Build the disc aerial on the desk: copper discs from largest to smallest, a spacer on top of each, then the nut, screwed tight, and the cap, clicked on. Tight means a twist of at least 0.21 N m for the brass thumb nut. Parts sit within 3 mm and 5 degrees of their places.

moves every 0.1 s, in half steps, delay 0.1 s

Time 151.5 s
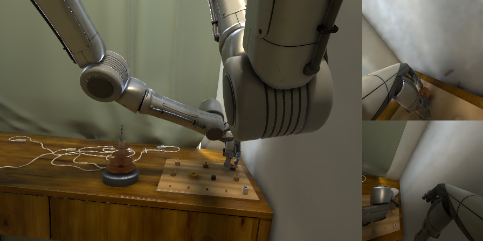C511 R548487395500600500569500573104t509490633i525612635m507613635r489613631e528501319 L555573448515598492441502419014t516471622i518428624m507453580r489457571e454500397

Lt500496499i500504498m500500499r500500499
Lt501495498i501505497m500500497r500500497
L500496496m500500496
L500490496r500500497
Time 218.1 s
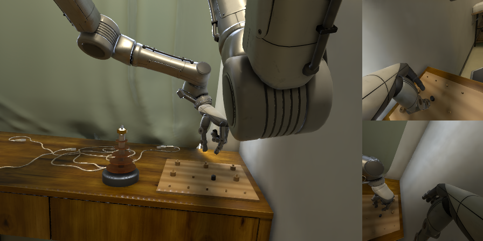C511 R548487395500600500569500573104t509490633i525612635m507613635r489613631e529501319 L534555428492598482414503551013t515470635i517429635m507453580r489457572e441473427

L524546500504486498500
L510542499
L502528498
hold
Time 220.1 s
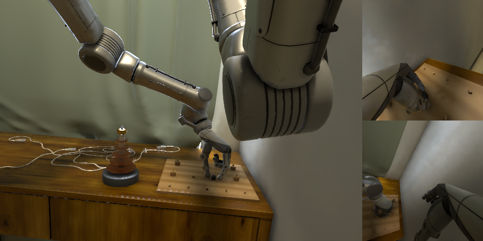C511 R548487395500600500569500573104t509490633i525612635m507613635r489613631e528501319 L535573424495598483411503545013t515470635i517429635m507453580r489457572e444482420

hold
Lt500497500i499500500
Lt501494500i500503500
Li500504500
Lt501494499i500504500
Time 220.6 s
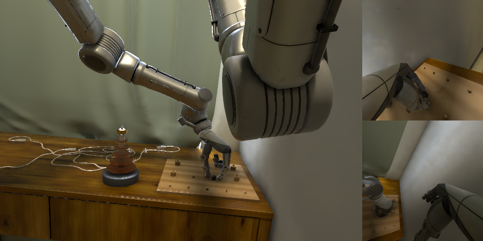C511 R548487395500600500569500573104t509490633i525612635m507613635r489613631e528501319 L534573424495598483411503545008t516466635i517431635m507453580r489457572e444482420

Lt501494500i500504500
Li500504500
Lt501496500i501504500
Lt500497499i500503499r500500499
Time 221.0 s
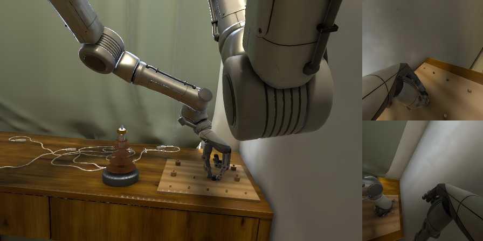C511 R548487395500600500569500573104t509490633i525612635m507613635r489613631e528501319 L534573424495598483411503545003t516462635i517434636m507453580r489457572e444482420

L500500496t501491497i501509497m500500497r500500497
Lt501486495i502513495
L500498496t501486495i502513495m500500496r500500497
L500492496t501486495i502514495m500500497r500500497
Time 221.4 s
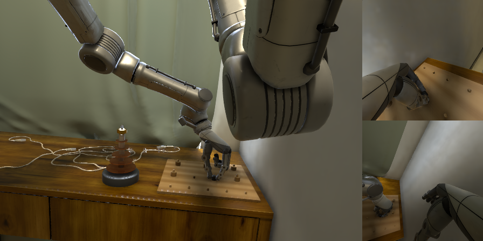C511 R548487395500600500569500573104t509490633i525612635m507613635r489613631e528501319 L534573424495598483411503545001t517461634i517435635m507453577r489456569e444482420

L500484498t501486495m500500497r500500497
L500472498t501490497i502509497m500500497r500500497
L500466496t500494499i501506499m500500497r500499497
L500464498t500494499m500500497r500499497
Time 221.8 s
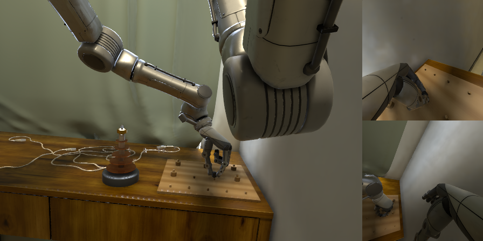C511 R548487395500600500569500573104t509490633i525612635m507613635r489613631e528501319 L534568424495599484411503545002t517462634i517435635m507452573r489456565e442480422

L500468498t500494498m500500497
L500480496t501493498r500499499
hold
hold
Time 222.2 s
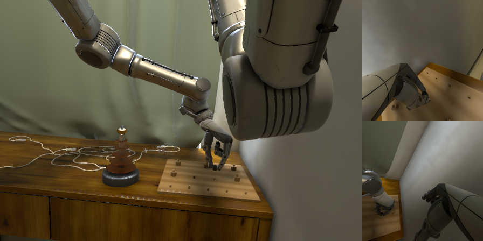C511 R548487395500600500569500573104t509490633i525612635m507613635r489613631e528501319 L534564424495598483411503545002t516462634i517435636m507452571r489455562e440478424

hold
L488484497
L471466495
L451444494t501492498i501507498e442468529
L437428492t501492498e427456535
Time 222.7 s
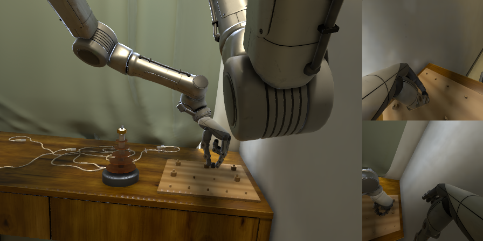C511 R548487395500600500569500573104t509490633i525612635m507613635r489613631e528501319 L530560423495599484411503545002t516462634i517435636m507452571r489455563e431475428

L431420492t501491497i501509497m500499499r500499499
L429420491t501490497i501510497m500499498
L429420491t501488496i502512496r500499498
L427420493t501487496i502513496m500500498
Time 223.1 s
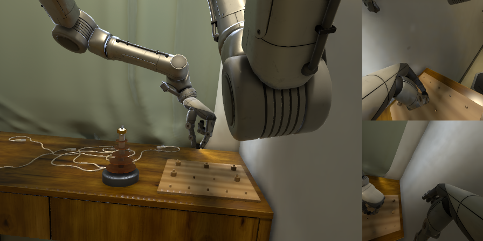C511 R548487395500600500569500573104t509490633i525612635m507613635r489613631e529501319 L515543422495599484411503545002t517462634i517435636m507451569r489454562e413464433

L419430491t501485495i502514495
L411442490t501486495
L403458491t501486495
L399474489t501486495
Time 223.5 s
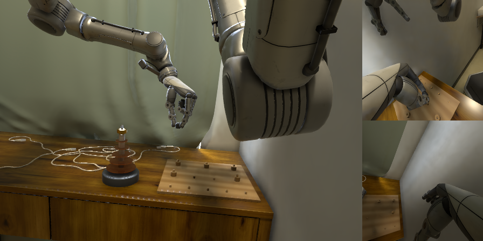C511 R548487395500600500569500573104t509490633i525612635m507613635r489613631e529501319 L497529421495599484411503545002t517461634i517436635m507451568r489453560e393451433

L394488488496500502500t501486495
L395496490t501486495e426444479
L399498491t501486495
L409500490t501486495
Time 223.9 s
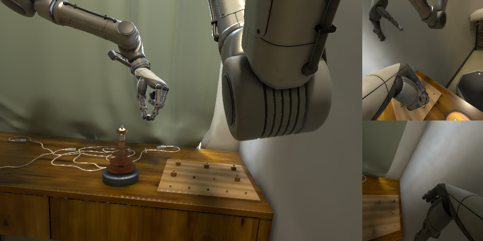C511 R548487395500600500569500573104t509490633i525612635m507613635r489613631e529501319 L475527419495598483411503545002t517461634i517436635m507451568r489453560e376439428

L431504492t501486495
L457506494t501488496i502511496
L480512496t501489497i502510497
L492518497t500494498i501506498
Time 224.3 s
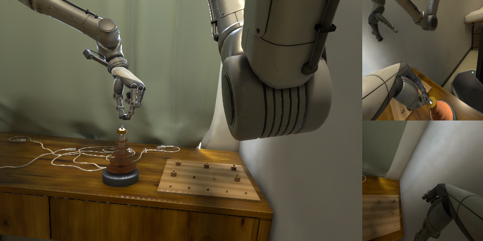C511 R548487395500600500569500573104t509490633i525612635m507613635r489613631e529501319 L461528418495598483411503545002t517462634i517436635m507451568r489453560e370434425

L496512498t500494498m500500501r500500501
Lt500493498m500500502r500501501
L500498496t501493498r500501502
hold
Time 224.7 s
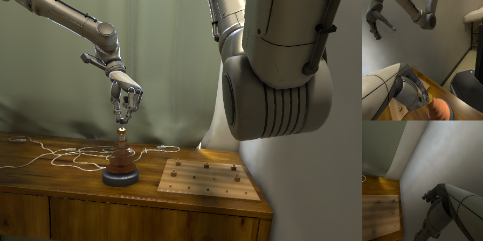C511 R548487395500600500569500573104t509490633i525612635m507613635r489613631e529501319 L461530418494598483411503545002t516462634i517435635m507452569r489454561e370435425

hold
hold
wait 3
L500502496
L502504496
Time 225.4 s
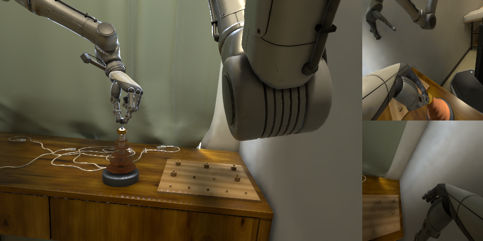C511 R548487395500600500569500573104t509490633i525612635m507613635r489613631e529501319 L461530418494598483411503545002t516462634i517435635m507452570r489454562e370436425

L502506498
L500506498
hold
hold
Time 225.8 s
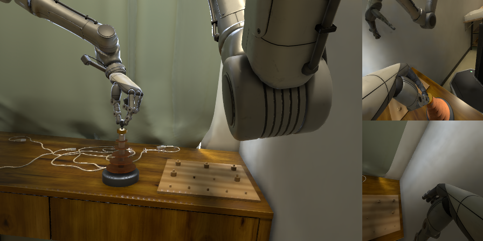C511 R548487395500600500569500573104t509490633i525612635m507613635r489613631e529501319 L461532418494598482411503545002t516462634i517435635m507452570r489454562e371437425

hold
L500502498
L500506498t500495499i500505499
Lt500498500i500502500
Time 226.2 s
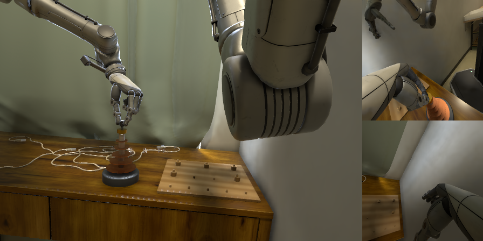C511 R548487395500600500569500573104t509490633i525612635m507613635r489613631e529501319 L461533418494598483411503545002t516462634i517435635m507452570r489454562e371437425

Lt500501500i501500500
Li500499500
L502500496
Lt500501500i500499500
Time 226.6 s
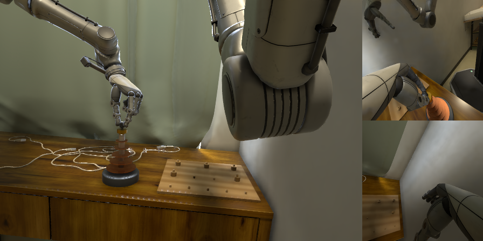C511 R548487395500600500569500573104t509490633i525612635m507613635r489613631e529501319 L461533418494598483411503545005t516464634i517434636m507451570r489454562e371438425

Lt500503500i500497500
Lt500504500
Lm500500502r500501502
Li499499500m500499504r500502505
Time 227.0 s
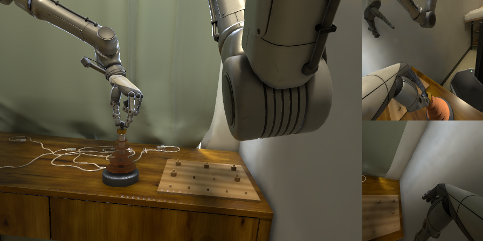C511 R548487395500600500569500573104t509490633i525612635m507613635r489613631e529501319 L461533418494598483411503545009t516467634i517431636m507451570r489454563e371438425

L500496496t500501500m500501506r500501506
L500486496502500500500m500500504r500501505
L500478496506500497500r500500504
L500480496513500493500m500500502
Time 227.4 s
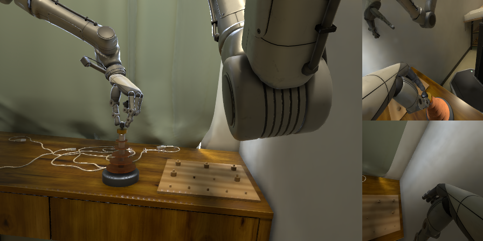C511 R548487395500600500569500573104t509490633i525612635m507613635r489613631e529501319 L461532418495599484411503545011t516468634i516430636m507452575r489456569e370436424

L497488492521500488500
L497492490519500490500m499500502
L499492492513500493500m499500502
L502496496508500495500m500500502
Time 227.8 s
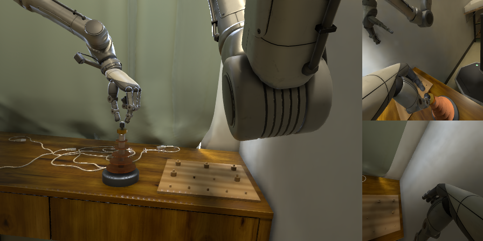C511 R548487395500600500569500573104t509490633i525612635m507613635r489613631e529501319 L461529418501600496411503546011t516468634i516430636m507452577r489456571e366432422

hold
Lm500501501
L500498496m500501501
Lt500499500i500503500
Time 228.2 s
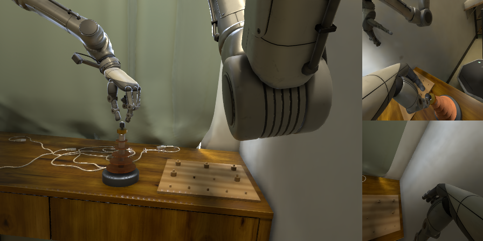C511 R548487395500600500569500573104t509490633i525612635m507613635r489613631e529501319 L461529418503600498411503546010t516468634i516430636m507453580r489456571e366432422

Lt501495500i501506500
Li501506500
Lt501496500i501506500
Lt500496500i500506500
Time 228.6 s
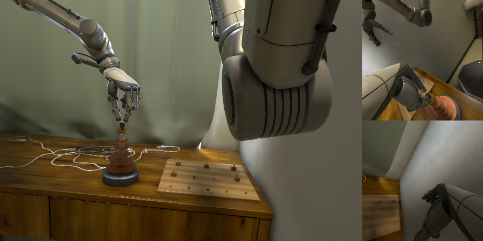C511 R548487395500600500569500573104t509490633i525612635m507613635r489613631e529501319 L461529418503600498411503546002t516463634i517437636m507453580r489456571e366432422

Li500506500
Lt501496500i501506499
Lt501496500i501505499
Lt501496500
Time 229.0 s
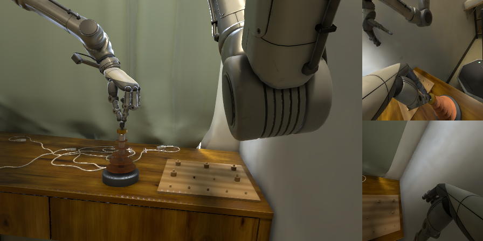C511 R548487395500600500569500573104t509490633i525612635m507613635r489613631e529501319 L461529418503600498411503546000t517459634i518444635m507453580r489456571e366432422

L500504496t501496500
L500510496t500498500i500501500
L500510496t501490496i502511496m500500499r500500499
L500510498t501493497i501508497m500500498r500500498
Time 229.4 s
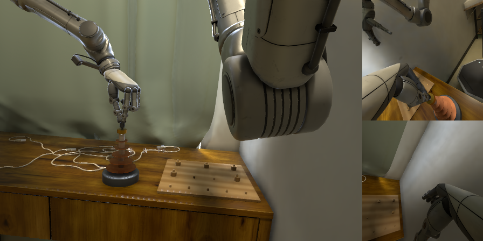C511 R548486395500600500569500573104t509490633i525612635m507613635r489613631e529501319 L461530418503600498411503546000t517458635i518445636m507453580r489456571e366433422

L500514498t501492497m500500497
L498516498t501492498r500500498
L498518498t501492498
L498520498
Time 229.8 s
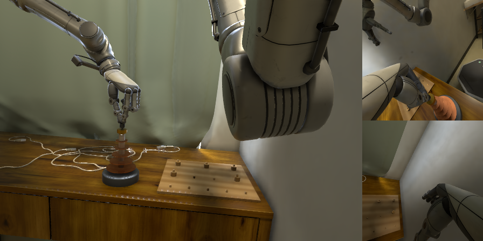C511 R548487395500600500569500573104t509490633i525612635m507613635r489613631e529501319 L461531417503600499411503546000t517458634i518445635m507453577r489456568e366433422

L498522498
L498526498
L498530498
L498532498
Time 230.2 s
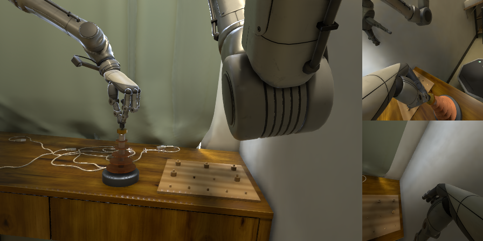C511 R548486394500600500569500573104t509490633i525612635m507613635r489613631e529501319 L461531417503600499411503546000t517459634i518446635m507453577r489456568e366434422

hold
hold
L496520498t501491498
L496510498t501491498m500500499r500500499
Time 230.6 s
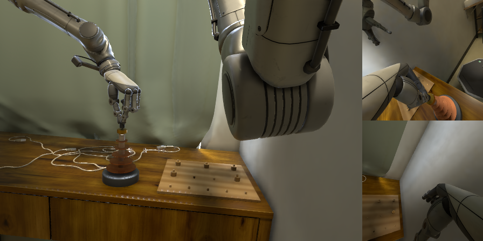C511 R548487395500600500569500573104t509490633i525612635m507613635r489613631e529501319 L461531417503600499411503546000t517458634i518445635m507453577r489456568e366434422

L498500498t501491498
L498490498t501494498i501505498m500500499
L500490496t500498499i500502499
Lt500503500i500497500m500500502r500500502
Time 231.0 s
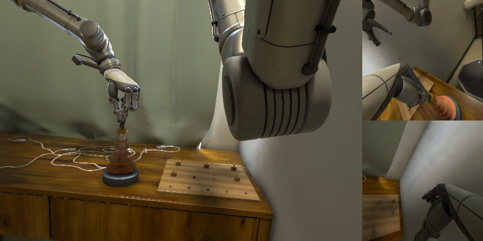C511 R548487395500600500569500573104t509490633i525612635m507613635r489613631e529501319 L461529418502600498411503546000t517457634i518445635m507453576r489456567e366432422

Lt499506500i499493500m500500503r500500503
Lt499508500i499490500m500500503r500500503
Lt499509500i499489501m500500502
Lt499505500r500500501
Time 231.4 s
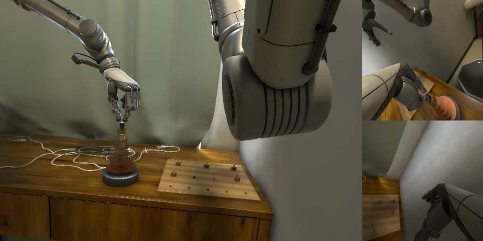C511 R548486395500600500569500573104t509490633i525612635m507613635r489613631e529501319 L461529418503600498411503546005t516466634i517435635m507453579r489456570e366432422

Li499496500m500500501
hold
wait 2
L500506498
L500514498
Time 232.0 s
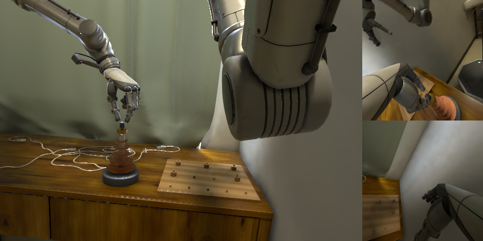C511 R548486395500600500569500573104t509490633i525612635m507613635r489613631e529501319 L461529418503600498411503546009t515468634i516432635m507453580r489456571e366432422

L500518496
L500518496
hold
L502502496
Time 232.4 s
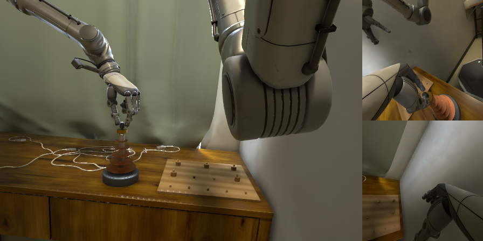C511 R548487395500600500569500573104t509490633i525612635m507613635r489613631e529501319 L461533418503600498411503546009t515468634i516432635m507453580r489456571e366435422

hold
Lt500497500i500501500
L500498498t501494500i500504500
Lt501494500
